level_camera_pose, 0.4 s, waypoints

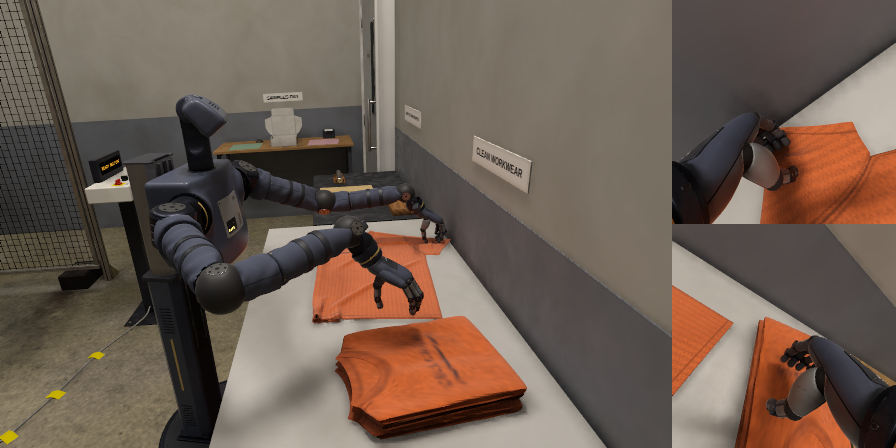R 117 551 875, 0 100 0, 99 0 -16, 60, tips 15 9 124, 21 84 125, 4 84 125, -12 85 122, -28 87 109. L 344 663 1506, 1 100 0, -100 1 -5, 33, tips 15 -21 124, 21 -69 125, 4 -70 125, -13 -70 121, -27 -71 109. Base. Camera 1499, -2 36 93, 100 5 0
R529638469500600500599500484060t500500500i500500500m500500500r500500500l500500500 L586666626501600500400501495033t500500500i500500500m500500500r500500500l500500500 B500500500

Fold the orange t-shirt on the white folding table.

Rl501500501 L587667627500600500400500495019t501493500i500507500m500508500r500508500l500508500
